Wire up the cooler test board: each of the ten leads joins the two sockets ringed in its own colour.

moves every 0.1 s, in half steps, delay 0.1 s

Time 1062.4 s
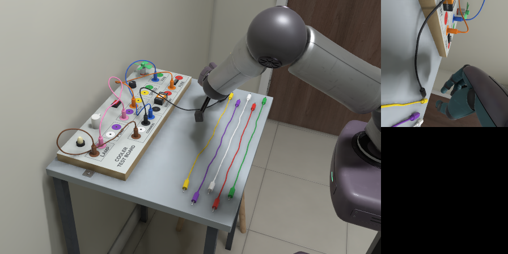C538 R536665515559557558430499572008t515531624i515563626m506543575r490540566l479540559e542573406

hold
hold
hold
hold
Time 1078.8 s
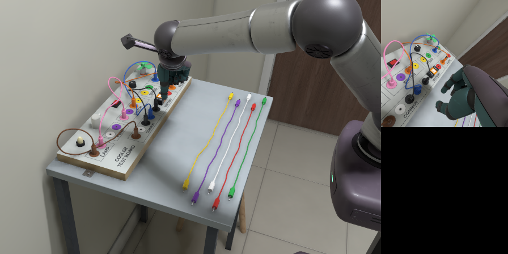C538 R494645473495600501519500598008t515530624i516563625m507543574r490540566l478539560e556558392

R520494432488582472500
R522498434482582471500
R524502435478580470500
R524504435474580472500
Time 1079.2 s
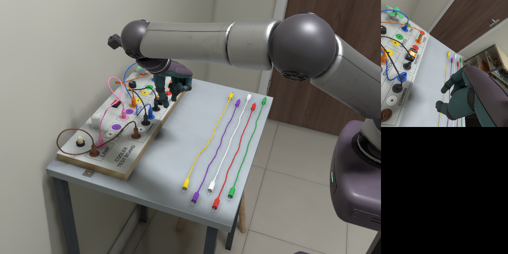C538 R498644462509599493561500580008t515530624i516563625m507543574r490540566l478539560e549567391

R526506435470578473500
R526508437465576477500
R525510443464570481500
R524510449466566485500e495484590
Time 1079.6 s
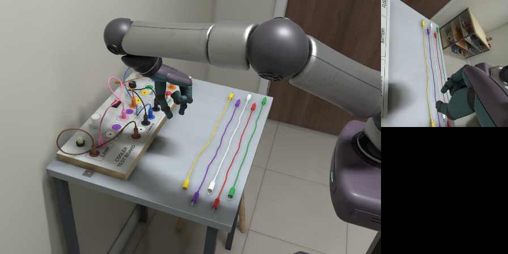C538 R502645450515595472588499547008t515530624i516563625m507543574r490540566l478539560e543574400

R526514449463564488500e512458611
R526516445459566492500e520450612
R529522440452568495500e521462592
R532530434448568498500e522468582
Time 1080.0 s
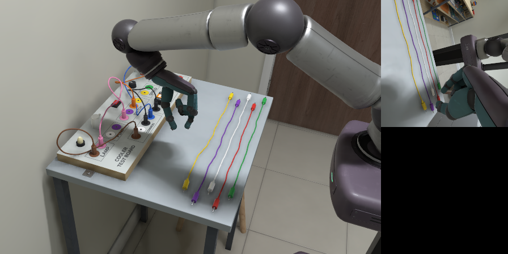C538 R505647441507586450599499512008t515530624i516563625m507543574r490540566l478539560e543569415

R533546430443560502500e517482573
R533568430441546505500e508502580
R527586439446530508500e495528576
R521596457460516508500e481548562
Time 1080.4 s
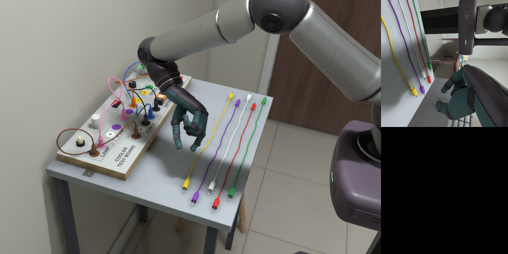C538 R509655428487567427598499481008t515530624i516563625m507543574r490540566l478539560e546565427

R512592473477506505500
R508578487
R505556495
hold
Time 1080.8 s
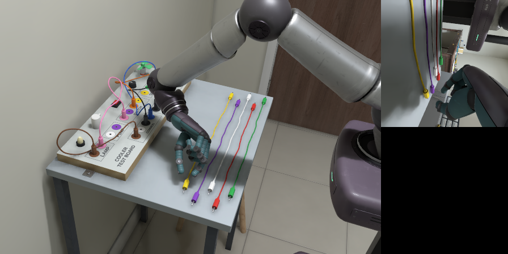C538 R511669424482556419597498477008t515530624i516563625m507543574r490540566l478539560e542573435

R504512501
R502502500
hold
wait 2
R500502502500500502500
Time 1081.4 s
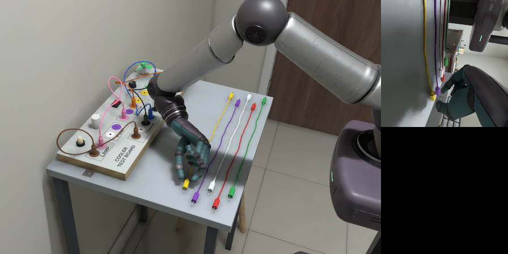C538 R511671423482556419597498477008t515530624i516563625m507543574r490540566l478539560e541576435

R499506504
R497512504
R499514504500498502500
R500514502
R502514502
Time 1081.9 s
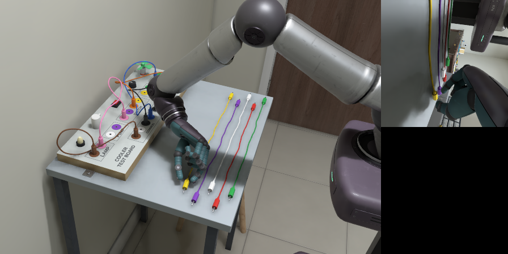C538 R510673424482556419597499478008t515530624i516563625m507543574r490540566l478539560e541577436

R502514500
R502514500
R502514500
hold
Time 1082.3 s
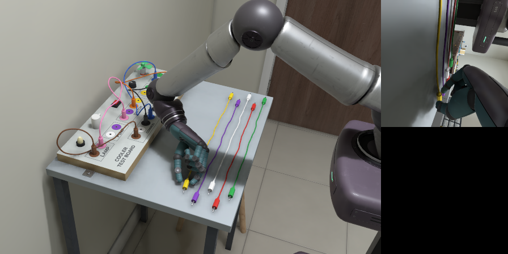C538 R510676424482556419598499478008t515530624i516563625m507543574r490540566l478539560e540579436

hold
R502498500
hold
Rt501501500
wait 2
Rt501500500
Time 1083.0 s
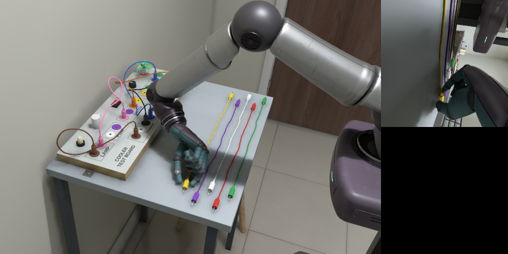C538 R510676424482556419598499478007t514531624i515563625m507543574r490540566l478539560e540580436

Rt501505500i500496500
hold
Rt500505500i500496500
Rt500505500i500495500
Rt500503500i500497500
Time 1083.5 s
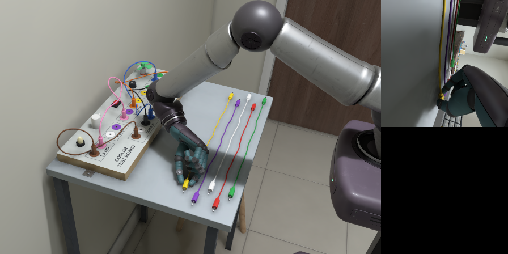C538 R510676424482556419598499478002t515535625i516560625m507543574r490540566l478539560e540580436

Rt501504498i501496498
Rt501508497i501492497m500500497r500500497l501501498
Rt501506498i501494498
Rm500500497r500500497l501500497
Ri501494498m500500497r500500497l500500498
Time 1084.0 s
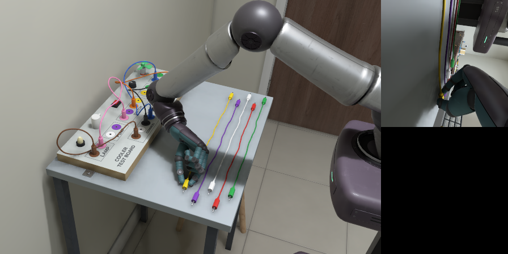C538 R510676424482556419598499478000t515536624i516559625m507544572r490540564l479540558e540580436

Rt501506498m500500497r500500497l500500498
Rm500500497r500500497l500500498
hold
Rm500500497r500501498l500501498
R502494500
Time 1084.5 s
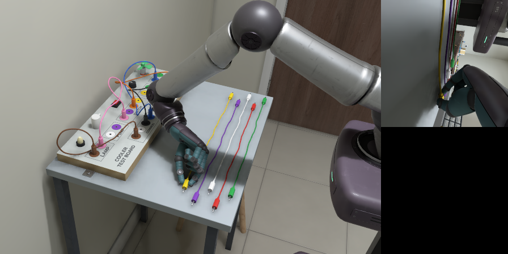C538 R510676424482556419598499478000t515536624i516558625m507544568r490540560l479540555e540580436

R502482500
R502462502r500502499
R501436504
R499412508504500499500
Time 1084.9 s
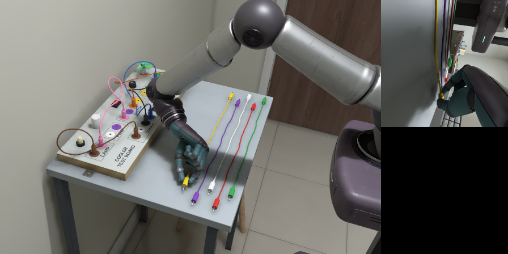C538 R510673424482556419598499478000t515536624i516558625m507544566r490542558l478541553e540578436

R495390521515500496500
R487380536531498493500
R477384557550492491500
R470400568564482489500
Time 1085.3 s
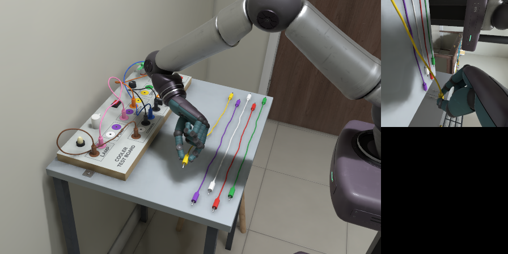C538 R509659427483561423598499478000t515536624i516558625m507544566r490542558l478541553e545567433

R464422578572470490500t501508498i501493498m500501499l500501499
R462440579574460493500t501509497i502491497m500501498r500500499
R462454579571452496500t501510497i502490497l500501498
R464464578569446500500t501511496i502488496r499501498
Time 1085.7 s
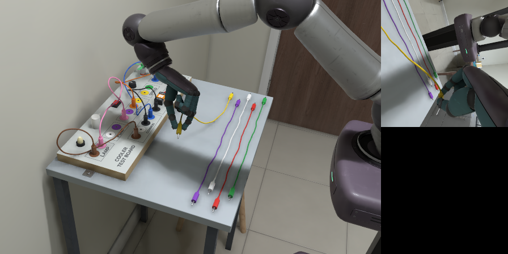C538 R503645442497589454600500495000t515536624i516558625m507545564r490542557l478541552e548562425

R466470578566442506500t501513496i501487495
R468476578565440512500m500500499
R470480580562438517500i502487495
R472486583558434521500
